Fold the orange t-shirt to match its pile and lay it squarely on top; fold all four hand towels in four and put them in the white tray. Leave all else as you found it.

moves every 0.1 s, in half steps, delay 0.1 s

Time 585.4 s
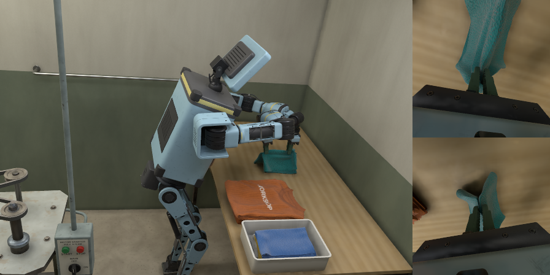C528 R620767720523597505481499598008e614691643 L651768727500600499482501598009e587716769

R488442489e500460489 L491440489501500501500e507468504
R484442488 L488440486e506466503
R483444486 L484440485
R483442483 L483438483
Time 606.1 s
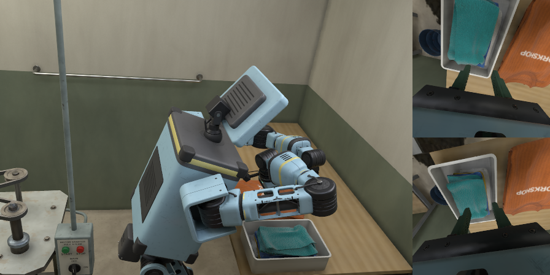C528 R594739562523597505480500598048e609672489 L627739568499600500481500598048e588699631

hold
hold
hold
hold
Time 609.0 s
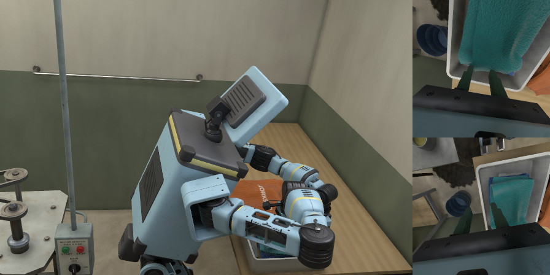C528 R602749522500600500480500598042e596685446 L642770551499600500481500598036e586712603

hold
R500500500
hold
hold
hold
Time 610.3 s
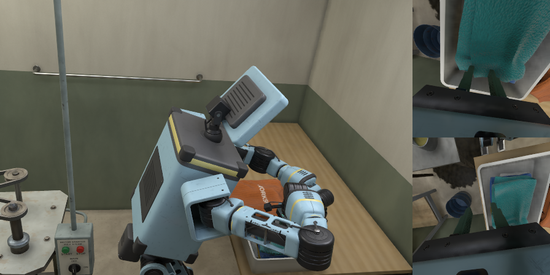C528 R602749522499600500480500598042e596685445 L640776552499600500481500598033e586715605

L497508500
hold
hold
L499502499500502500494
hold
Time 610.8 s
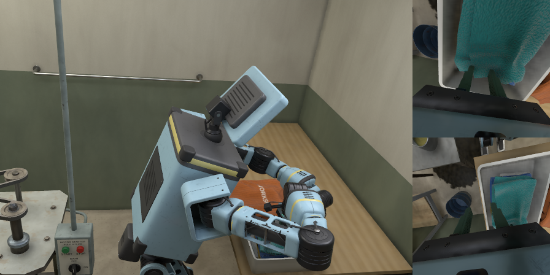C528 R602749522499600500480500598042e596685445 L640777552499600500481500598033e586715605

L500502500500500500500
hold
L500500500500500500493
hold
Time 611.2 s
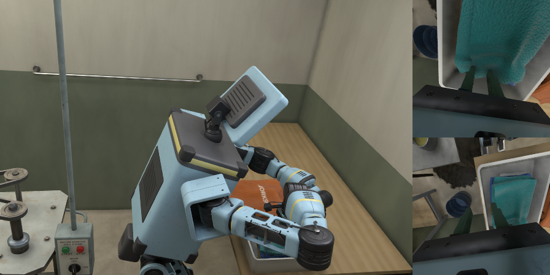C528 R602749522499600500480500598042e596685445 L640777552499600500481500598021e586715605

hold
hold
L499502501500500500493
hold
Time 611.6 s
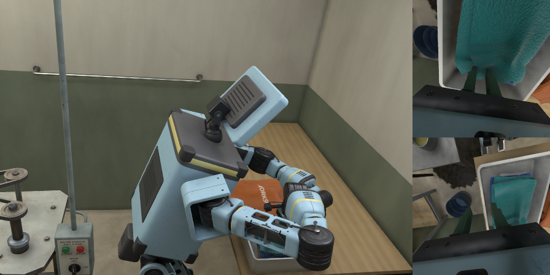C528 R602749522499600500480500598042e596685445 L640777552499600500481500598014e586715606

hold
hold
L500500500500500500493
L500500500500500500493
hold
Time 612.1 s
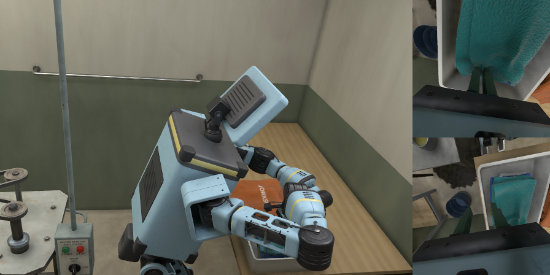C528 R602749522499600500480500598042e596685445 L640777552500600500481500598007e586715606

hold
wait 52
L500498500
L499496499
L499494499
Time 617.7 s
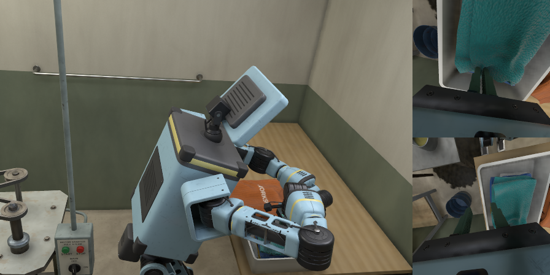C528 R602749522499600500480500598042e596685445 L639776552500600500481500598007e586715606

L500492500
L500488500
L500484500
L500480500
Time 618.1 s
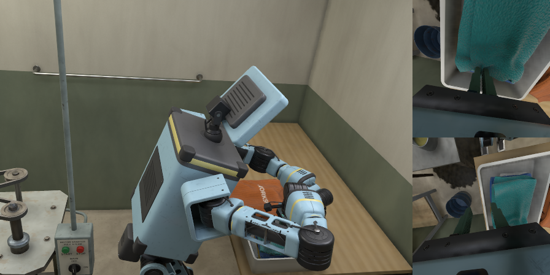C528 R602749522499600500480500598042e596685445 L639774552500600500482500598006e586714606

L500478500
L499476501
L499474501
L501474501
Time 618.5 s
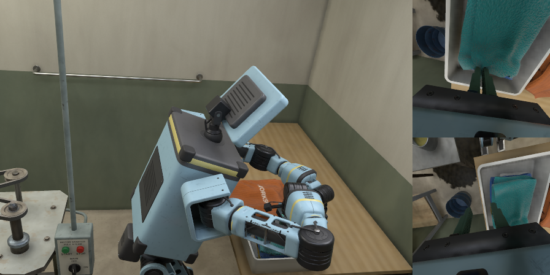C528 R602749522499600500480500598042e596685445 L639769552500600500481500598006e587712607

L501474501
L500476500
L500480500
hold
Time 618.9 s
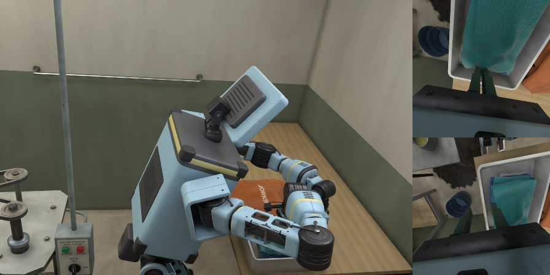C528 R602749522499600500480500598042e596685445 L639764552500600500481500598006e587709608

hold
hold
hold
L496492499497500500500
R500498500 L492482500494500500500e503490523
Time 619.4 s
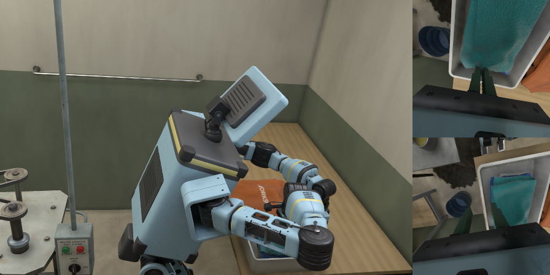C528 R602749522499600500480500598042e596685445 L639763552499600499482501598006e587709608

L487474502493500499500
R500496500 L484470502490500499500
R500496500 L480462500487500499500
R503496500 L479456502484500499500
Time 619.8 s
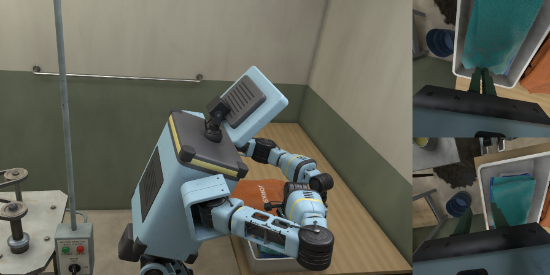C528 R602748522499600500480500598042e596685445 L636756552501600492482508598006e588707616

R503496500 L477452503483500497500
R503496500 L477450503483500497500
R503496500 L479448502484500499500
R503496500 L480446500484500499500
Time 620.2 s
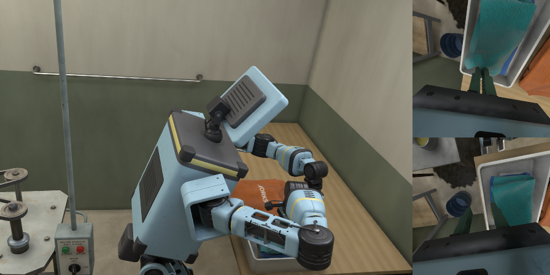C528 R603748522499600500480500598042e596684445 L631745552503598480482521596006e588706626

R504496499 L482444502486500497500e496486533
R504496499 L483444503484500496500e496484533
R506496497500492500500 L483442503483500497500e495488534
R508498497500484500500 L483442503482500499500
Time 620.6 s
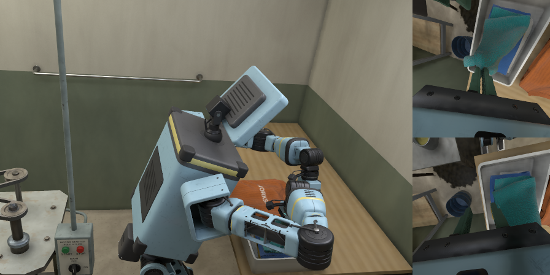C528 R604747521499600500478499598042e596684445 L628733553506595468482532593006e587704633

R511496494500480500500 L486438503480500498500
R514496491500478500500 L486436503480500498500
R518496490500478500500 L485436505480500498500
R521496487500478500500 L485434505479500496500
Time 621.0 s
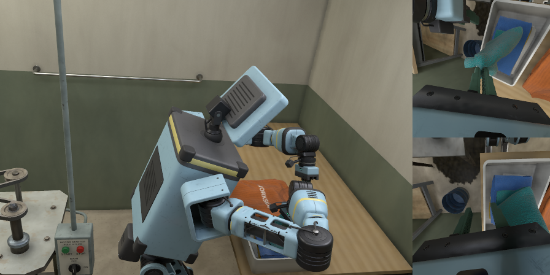C528 R607746520499600500463499593042e595684444 L624719554508589455483546587006e586702639

R524496487500478500500 L485432505479500496500
R524496487500478500500 L486432506480500498500
R525498485500478500500 L487430504480500498500
R524498487500478500500 L490430504480500498500e495484517
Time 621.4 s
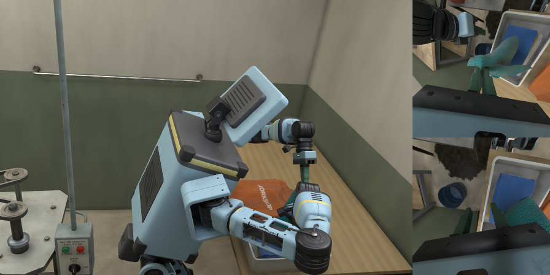C528 R612745516499600501448499585042e593685442 L621704555511581442484559579006e585701643

R522496488499478499500 L492430503480500498500
R520496491499478499500 L494432506480500498500
R517498494500478500500 L497434506482500496500
R514496497500478500500 L499432504482500496500
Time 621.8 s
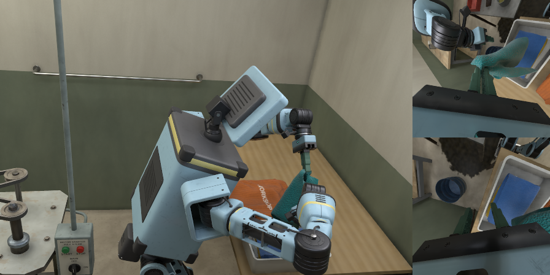C528 R616744514499600500434500575042e593686441 L620689556513571431486570570006e584698646

R514496497500478500500 L500432503483500497500
R513496498500480500500e501492504 L500434503483500497500
R513496498500480500500 L500434503484500496500
R513496498500480500500 L501434504484500496500
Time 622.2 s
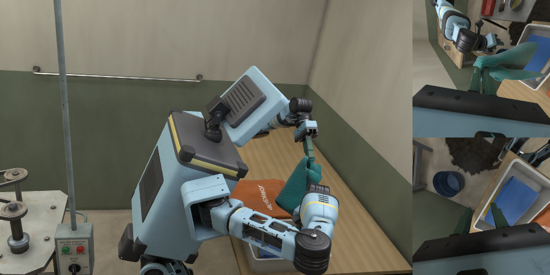C528 R619743514499600500423500564042e593685442 L620675557515562423488579561006e584694646

R513498498500480500500 L499432504484500496500
R510498498500480500500 L500434503484500499500
R510496498500480500500 L500434503484500499500
R510496498500480500500 L500434503484500496500
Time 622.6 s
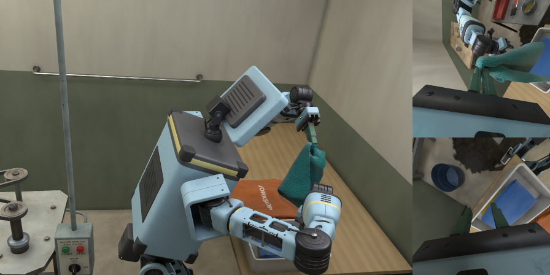C528 R622743513499600500414499552042e593685442 L620660558516552416489585551006e584690645

R510498498500480500500 L499434501484500496490
R508498500500480500500 L500436503484500496500e499474496
R508496500500482500500 L500442503486500497500e499476496
R507496501500484500500 L500450503487500499500e499482496
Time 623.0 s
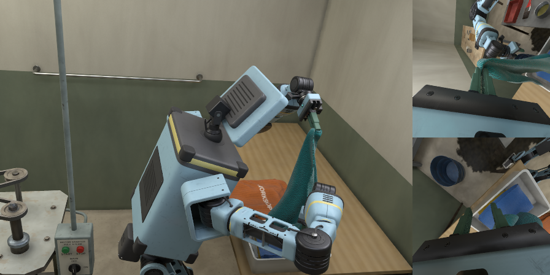C528 R624742513499600500408499538042e594685442 L620647558517543411492591542004e584685644

R504498501500488500500 L500464500490500499500
R503498500500492500500 L500472500493500499500
L500484500496500499500
hold
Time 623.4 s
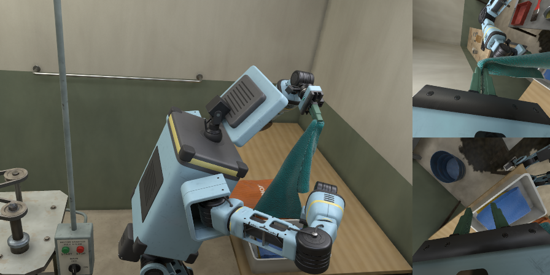C528 R624742513499600500405499532042e594685443 L620640559517538409493593537004e584683643

hold
hold
hold
hold
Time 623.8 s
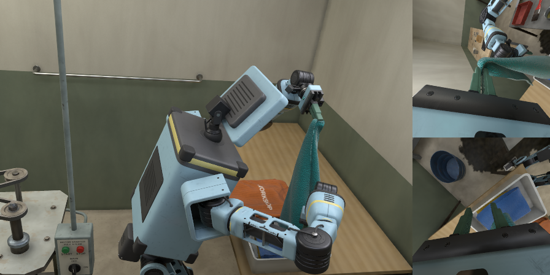C528 R624742513499600500405499532042e594685443 L620640559517537409493593537004e584683643

hold
hold
hold
hold
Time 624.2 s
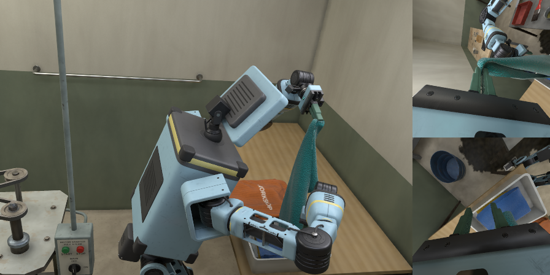C528 R624742513499600500405499532042e594685443 L620640559517538409493593537004e584683643

hold
hold
hold
hold
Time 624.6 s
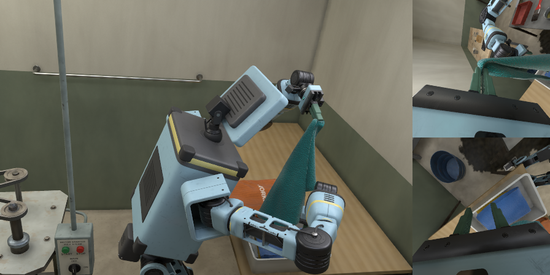C528 R624742513499600500405499532042e594685443 L620640559517538409493593537004e584683643

hold
hold
hold
hold
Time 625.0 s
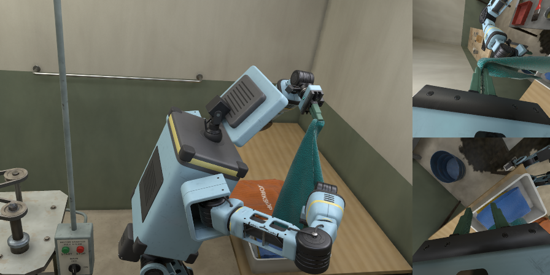C528 R624742513499600500405499532042e594685443 L620640559517538409493593537004e584683643

hold
hold
hold
hold
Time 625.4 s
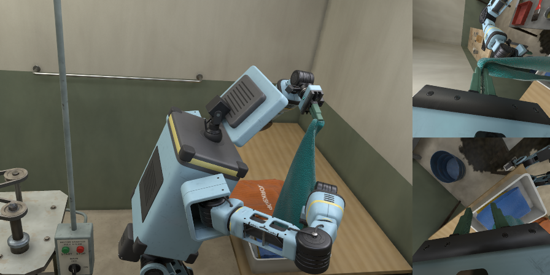C528 R624742513499600500405499532042e594685443 L620640559517538409493593537004e584683643

hold
hold
hold
hold
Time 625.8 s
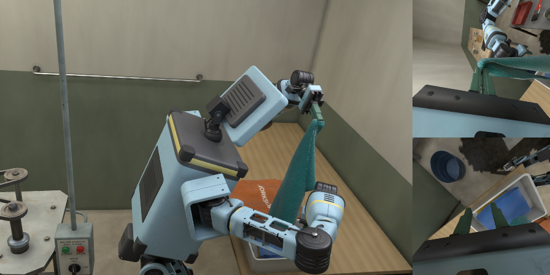C528 R624742513499600500405499532042e594685443 L620640559517538409493593537004e584683643

hold
hold
hold
hold
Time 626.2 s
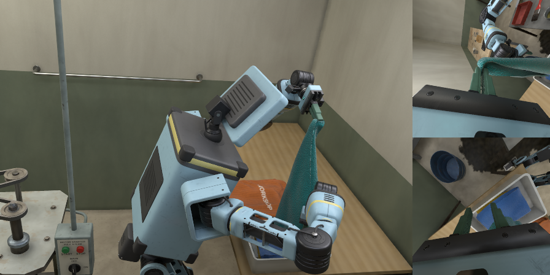C528 R624742513499600500405499532042e594685443 L620640559517538409493593537004e584683643

hold
hold
hold
hold
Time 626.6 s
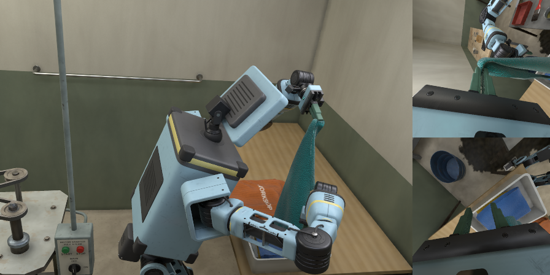C528 R624742513499600500405499532042e594685443 L620640559517538409493593537004e584683643

hold
hold
hold
hold
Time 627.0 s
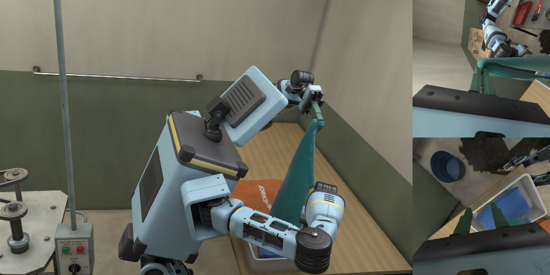C528 R624742513499600500405499532042e594685443 L620640559517538409493593537004e584683643

hold
hold
hold
hold
